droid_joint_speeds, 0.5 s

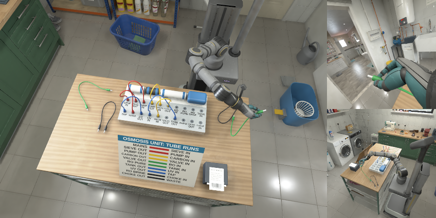R joints 47 72 99 79 -24 47 22, 557 189 298, -32 85 -42, 94 35 0, 2, tips 13 29 104, 13 50 105, 6 38 53. Torso joints 565. Base. Camera 1063 -235 1191, -45 -5 -89, -14 99 2

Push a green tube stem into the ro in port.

[0.35, -0.83, -0.17, 0.14, 0.06, -0.64, 0.93, 1.00, 0.002, 0.002, -0.002, 0.001, -0.002, 0.000, 0.000, 0.000, 0.000, 0.000, 0.000, 0.000, 0.000]
